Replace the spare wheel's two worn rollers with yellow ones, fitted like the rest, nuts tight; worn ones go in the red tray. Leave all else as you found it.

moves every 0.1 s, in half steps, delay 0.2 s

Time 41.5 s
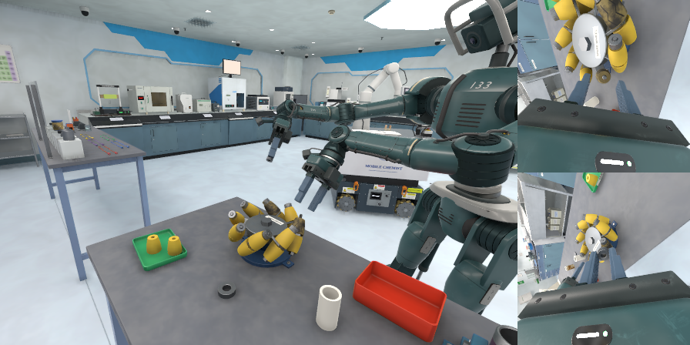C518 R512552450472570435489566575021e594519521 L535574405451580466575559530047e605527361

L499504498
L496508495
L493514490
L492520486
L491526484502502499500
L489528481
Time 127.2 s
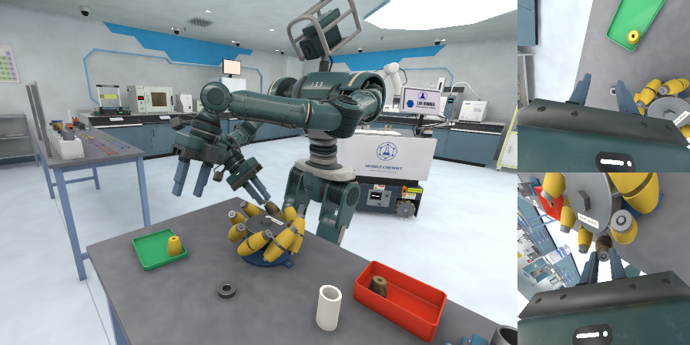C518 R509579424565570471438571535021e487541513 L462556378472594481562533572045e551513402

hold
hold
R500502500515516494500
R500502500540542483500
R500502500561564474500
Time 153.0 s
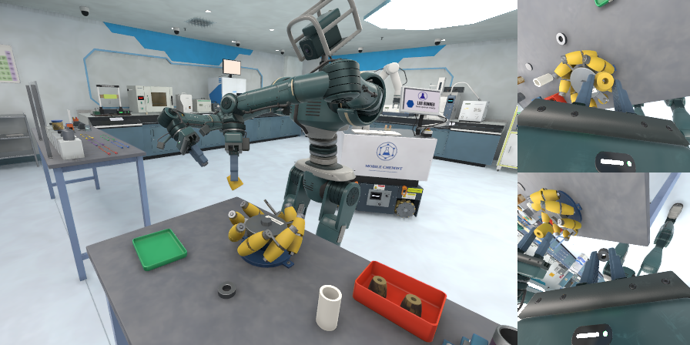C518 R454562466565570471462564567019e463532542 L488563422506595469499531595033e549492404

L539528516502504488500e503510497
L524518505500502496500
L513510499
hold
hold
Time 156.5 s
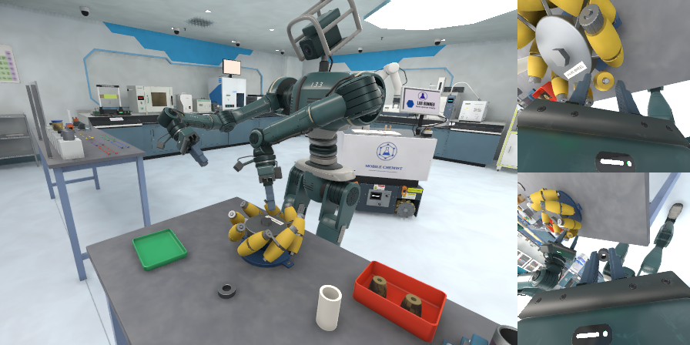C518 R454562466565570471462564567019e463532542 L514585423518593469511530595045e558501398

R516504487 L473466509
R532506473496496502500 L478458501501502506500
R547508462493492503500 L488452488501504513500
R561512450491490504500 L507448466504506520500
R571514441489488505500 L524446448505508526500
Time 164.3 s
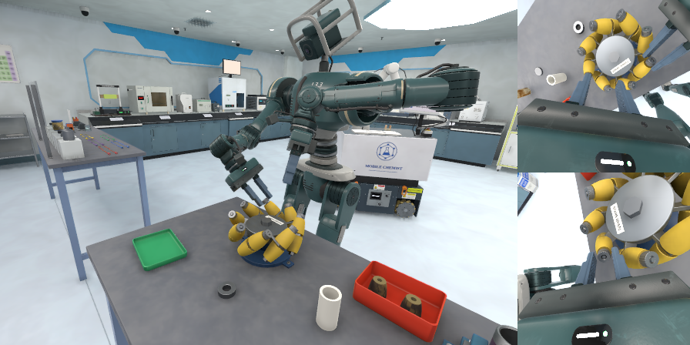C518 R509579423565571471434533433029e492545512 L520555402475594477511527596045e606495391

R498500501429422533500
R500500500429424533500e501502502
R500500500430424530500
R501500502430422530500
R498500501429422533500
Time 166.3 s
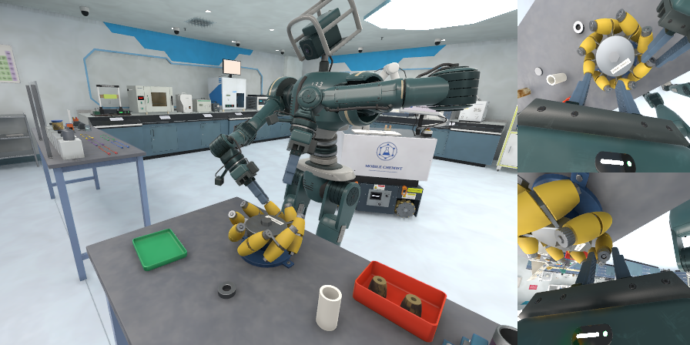C518 R509579423564571471513527595029e488542513 L520555402475594477511527596045e606495391

hold
hold
R500500500
R500500500506506498500
R500500500530534485500
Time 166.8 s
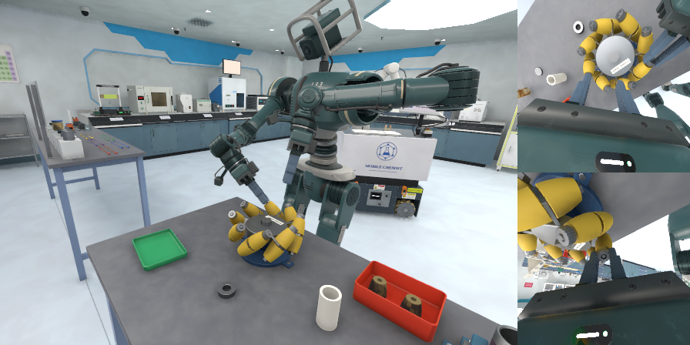C518 R509579424565571471512528595020e488542513 L520555402475594477511527596045e606495391

R500500500556562474500
R500500500570576470500
R500500500572578469500
R500500500571578467500
R500500500571578467500e508508499
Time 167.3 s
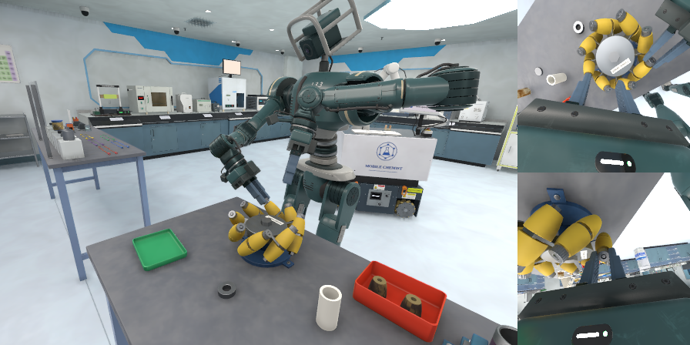C518 R509579424565571471550489586019e488542513 L520555402475594477511527596045e606495391

R500500500572578469500
R500500500572578469500
R500500500571580467500
R500500500571578467500
R500500500573578468500
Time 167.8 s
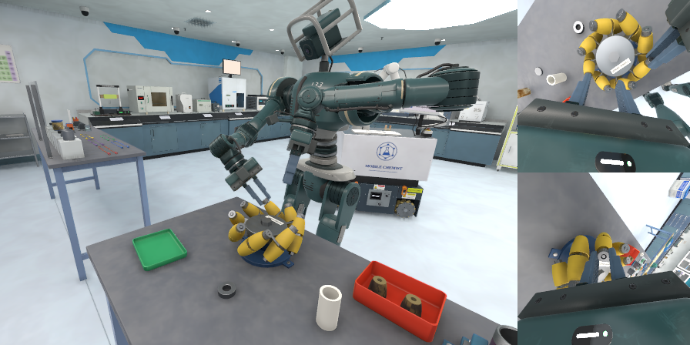C518 R509579424565571471576437517019e489543513 L520555402475594477511527596045e606495391

R500500500572578469500
R500500500571580467500
R500500500573578466500e510506498
R500500500572578469500
R500500500572578469500
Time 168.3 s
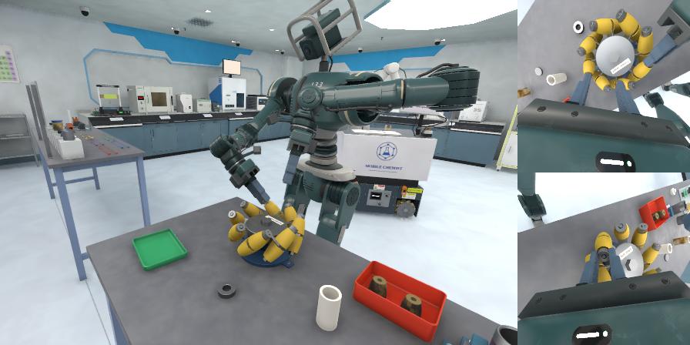C518 R509579423565571471533440427019e490543513 L520555402475594477511527596045e606495391

R500502500571578467500
R500502500571578467500
R500502500572578469500
R500502500572578469500
R500502500571578467500
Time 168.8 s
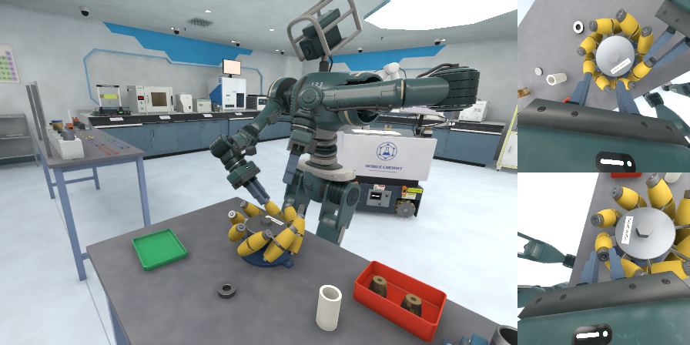C518 R509579423565570471451509413019e492544512 L520555402475594477511527596045e606495391

R500502500567574469500e512506497
R500502500542546482500
R500502500515518494500
hold
R500502500500500500500
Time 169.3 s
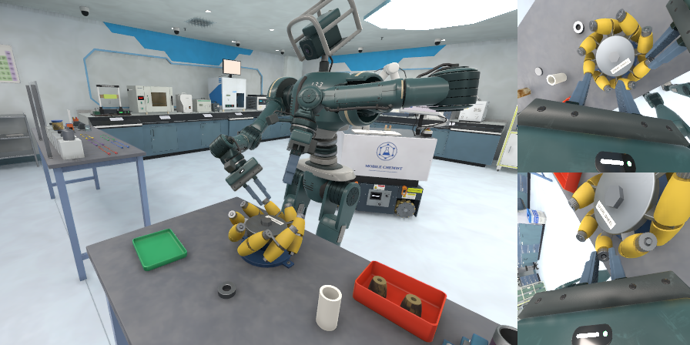C518 R509579423565571471424561478019e494545512 L520555402475594477511527596045e606495391

hold
hold
R500502500500500500510
hold
hold
hold
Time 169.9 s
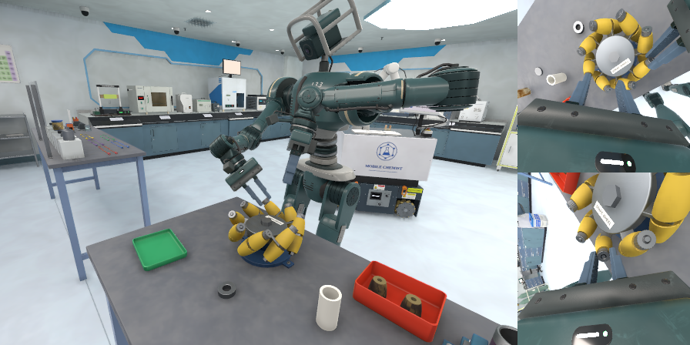C518 R509579423565570471424562480027e494545512 L520555402475594477511527596045e606495391

R500498500494494502500
R500498500469466513500
R500498500444438526500
R500500500433426531500
R500500500428422531500
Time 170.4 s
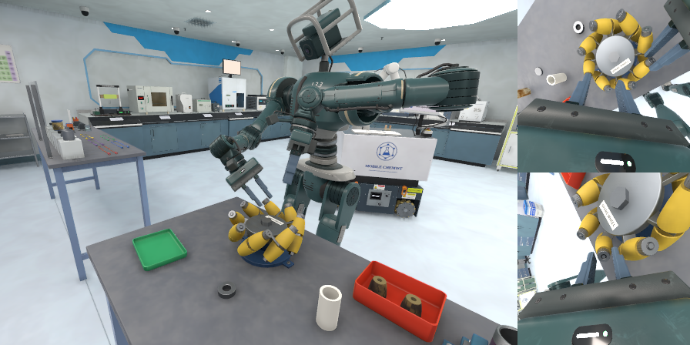C518 R509579423565570471425551458029e493545512 L520555402475594477511527596045e606495391

R500500500427420532500
R500500500429422533500
R500500500429422533500
R500500500428422531500
R499500498428422531500
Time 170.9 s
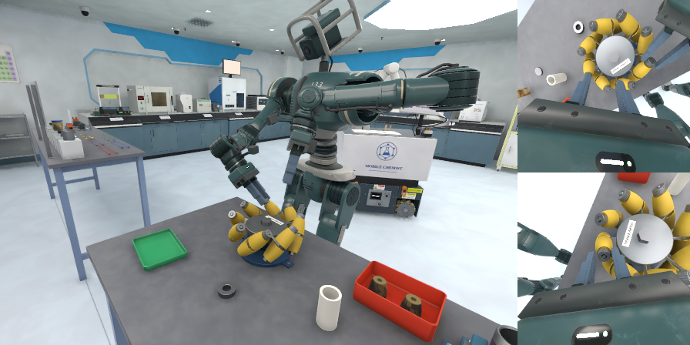C518 R510579424565571471475484405029e491544512 L520555402475594477511527596045e606495391

R500500500427422534500e500502500
R500500500427422534500
R500500500428422531500
R500500500430422530500
R500500500429422533500
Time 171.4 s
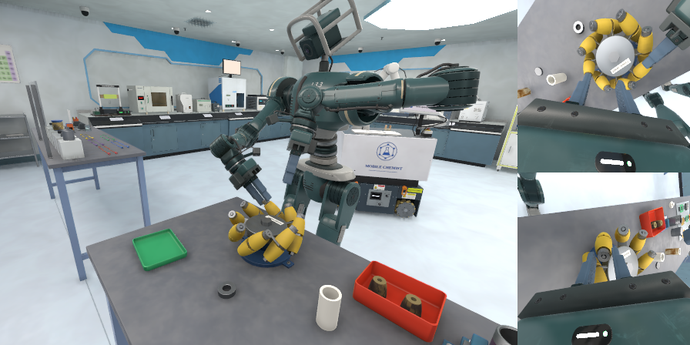C518 R509579423565571471550432446029e490544513 L520555402475594477511527596045e606495391

R500500500429422533500
R500500500428422531500
R500500500428422531500
R500500500428422531500
R500500500429424533500
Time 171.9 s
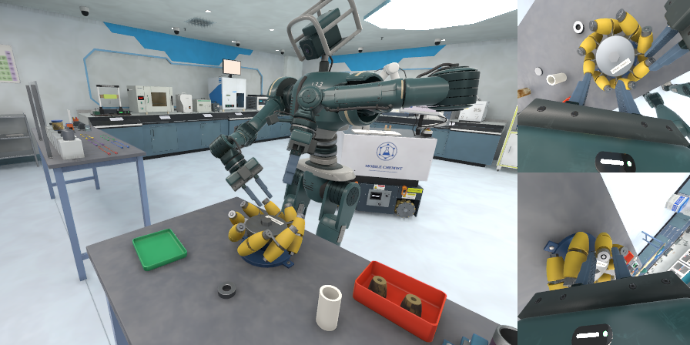C518 R510579423565570471575448541029e489542513 L520555402475594477511527596045e606495391

R500500500429422533500e502502499
R500500500431422532500
R500500500434428529500
R498500501458454518500
hold
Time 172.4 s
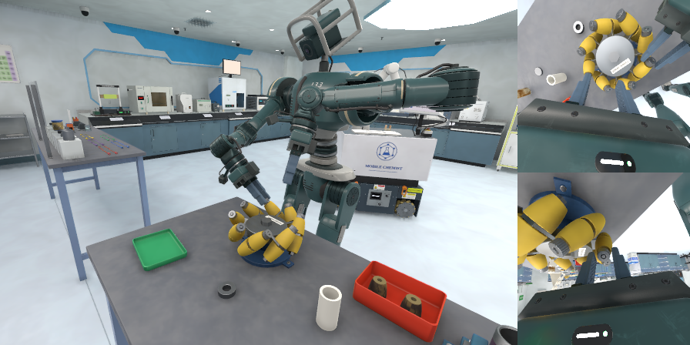C518 R510579423565571471527514595029e489542513 L520555402475594477511527596045e606495391

R502500499498498501500
R502500499500500500480
hold
hold
hold
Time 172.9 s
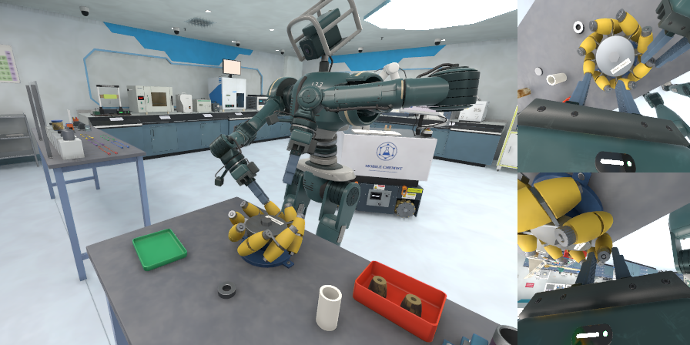C518 R510579423565571471513527595025e488542513 L520555402475594477511527596045e606495391

R500500500506506498500
R500500500529532487500
R500500500556562474500
R500500500569576468500
R500500500572578469500
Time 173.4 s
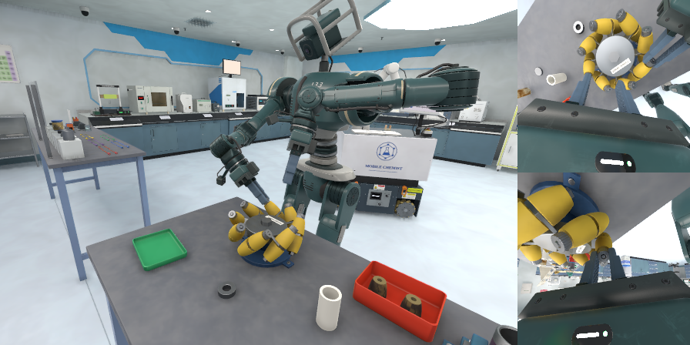C518 R510579423565571471530511595019e488542513 L520555402475594477511527596045e606495391

R500500500572578469500
R500500500571578467500e508506499
R500500500571578467500
R500500500572578469500
R500500500572578469500
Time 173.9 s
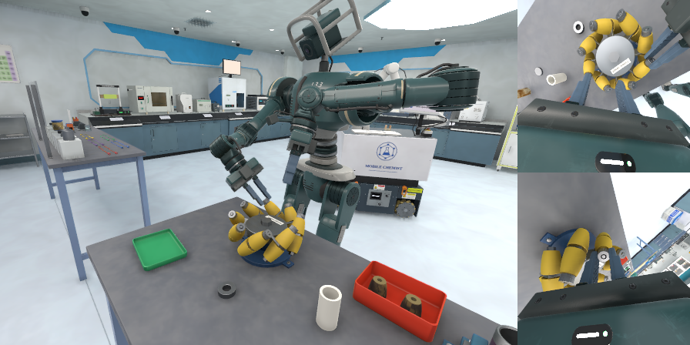C518 R510579423565570471574450545019e489542513 L520555401475594477511527596045e606495391

R500500500571578467500
R500500500571578467500
R500500500572578469500
R500500500572578469500
R500500500571578467500e510506498
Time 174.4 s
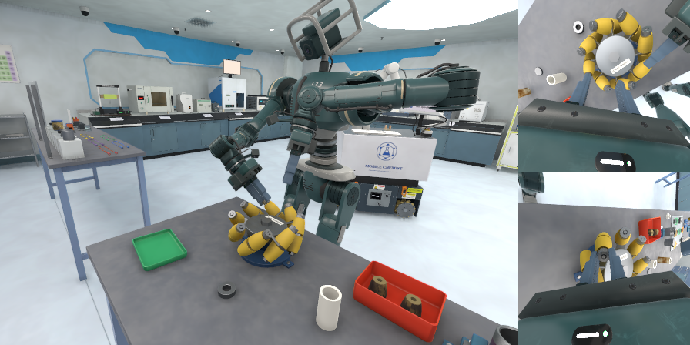C518 R510579423565570471546433442019e490543513 L520555402475594477511527596045e606495391

R500500500573580466500
R500500500572578469500
R500500500570576470500
R500500500571578467500
R500500500573580466500
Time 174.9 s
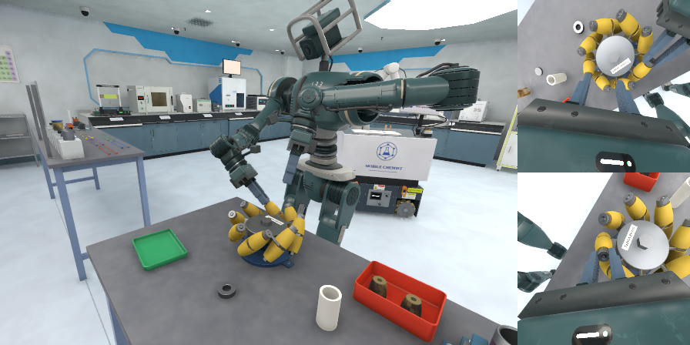C518 R510579423565571471471488405019e492544512 L520555402475594477511527596045e606495391

R500500500572578469500
R500500500571578467500
R500500500565574470500e510510498
R500500500540544483500
R500500500515516494500
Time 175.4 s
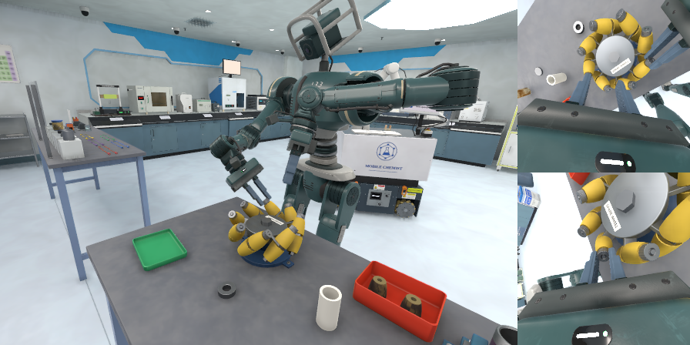C518 R510579423565570471425554463019e493545512 L520555402475594477511527596045e606495391

hold
hold
R500500500500500500510
hold
hold
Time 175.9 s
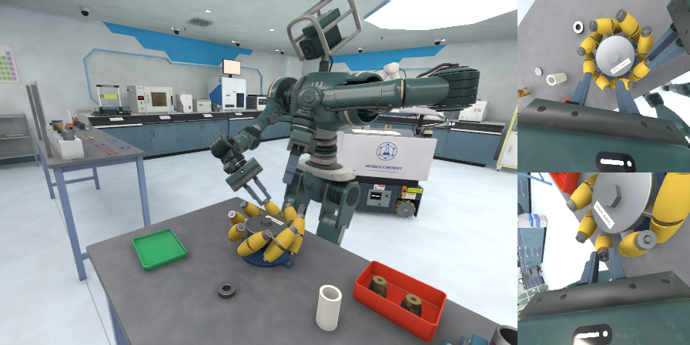C518 R510579423565571471424562480020e494545512 L520555402475594477511527596045e606495391

hold
R500500500496496502500
R500500500482480508500
R500500500463460516500
R500500500446440526500
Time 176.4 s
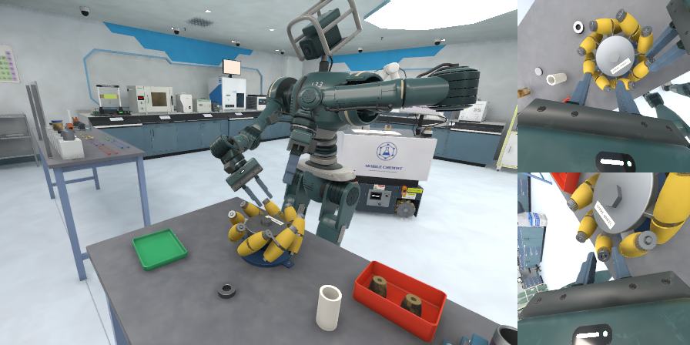C518 R510579423565570471424560476029e494545512 L520555402475594477511527596045e606495391

R500500500435428530500
R499500498430424530500
R500502500430422530500
R500500500429422533500
R500500500429422533500
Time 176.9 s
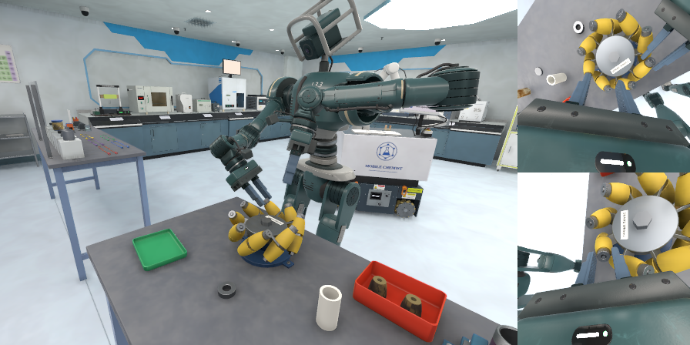C518 R510579423565570471450510414029e492544512 L520555402475594477511527596045e606495391

R500498500428422531500
R500500500427422532500
R500500500427422532500e501504502
R500500500429422533500
R502500499429422533500
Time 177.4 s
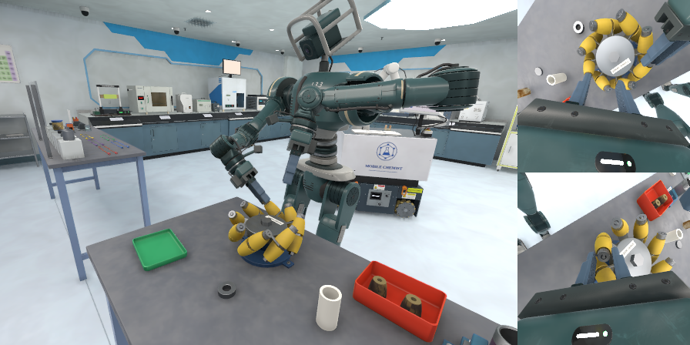C518 R510579423565570471517449416029e490543513 L520555402475594477511527596045e606495391

R500500500429422533500
R498500501428422531500
R500500500430422530500
R500500500429422533500
R500500500429422533500
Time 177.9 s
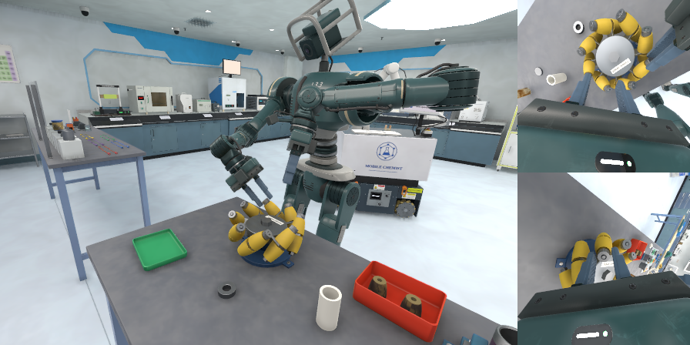C518 R510579423565570471575434506029e489543513 L520555402475594477511527596045e606495391

R500500500427420532500
R500500500428422531500
R498500501429422533500
R500500500431424532500e504502498
R500500500441434525500
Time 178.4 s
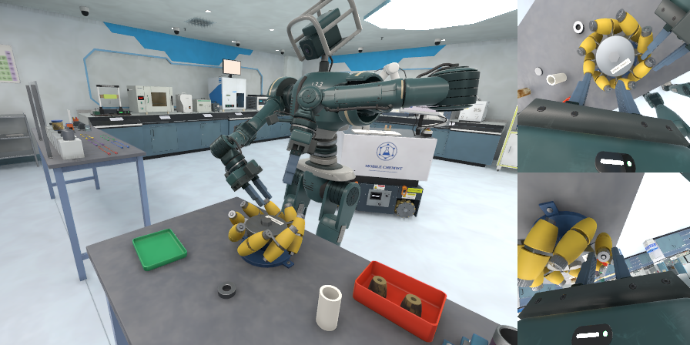C518 R510579423565571471550489586029e488542513 L520555402475594477511527596045e606495391

R502500499454448520500
R500500500472472512500
R500500500491490504500
hold
R500500500500500500480
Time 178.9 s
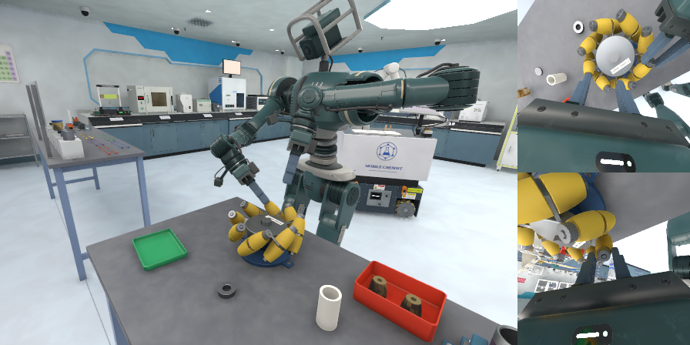C518 R510579423565570471506534594029e488542513 L520555402475594477511527596045e606495391

R500500500
hold
hold
R500500500506506498500
R500500500531534487500
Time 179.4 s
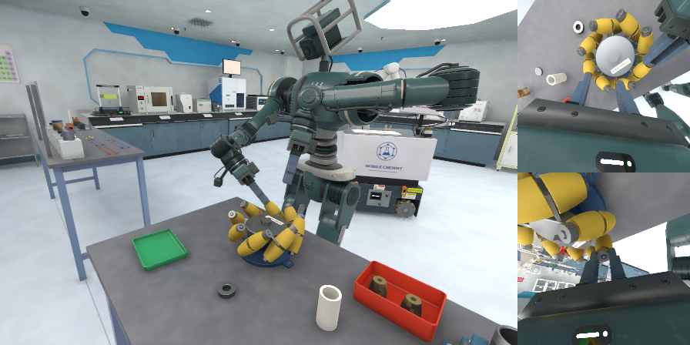C518 R510579423565571471505534594019e488542513 L520555402475594477511527596045e606495391

R500500500557562475500
R500500500567574469500
R500500500569578468500
R500500500572578469500
R500500500571578467500
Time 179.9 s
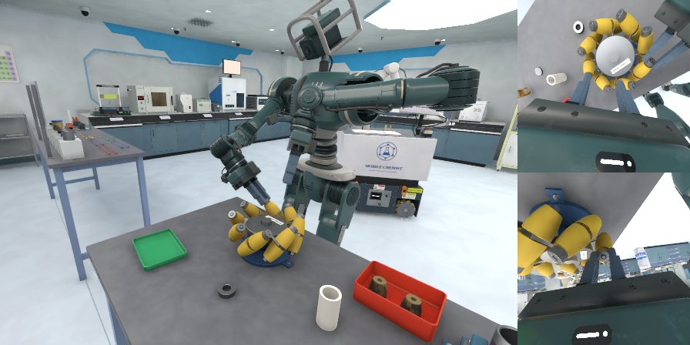C518 R510579423565570471544496590019e489542513 L520555402475594477511527596045e606495391

R500500500571578467500
R500500500572576469500e508504499
R500500500572578469500
R500500500571578467500
R500500500571578467500
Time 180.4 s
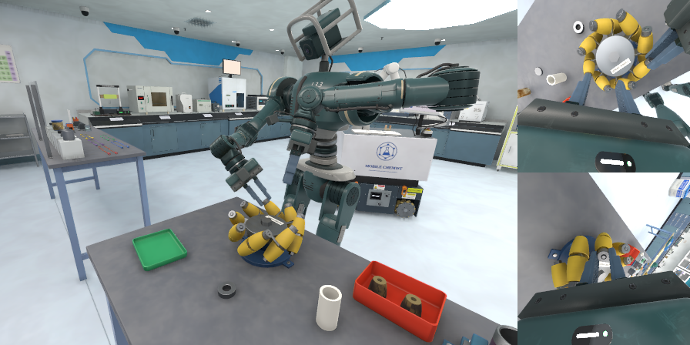C518 R510579423565571471575434507019e489543513 L520556402475594477511527596045e606495391

R500500500572578469500
R500500500572578469500
R500500500571578467500
R500500500571578467500e510506498
R500500500573578468500
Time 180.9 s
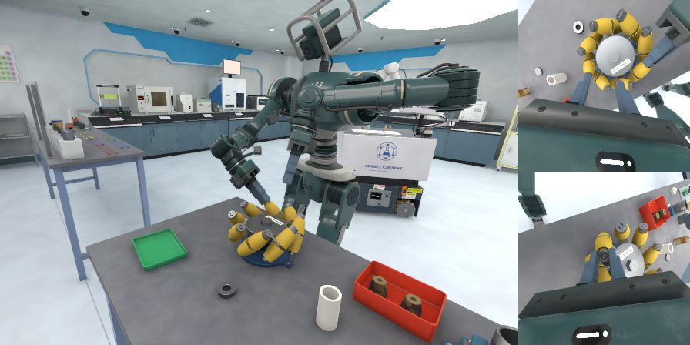C518 R510579423565571471526444421019e490543513 L520555402475594477511527596045e606495391

R500500500571578467500
R500500500569576468500
R500500500561564474500
R500500500548552479500
R500500500546550480500
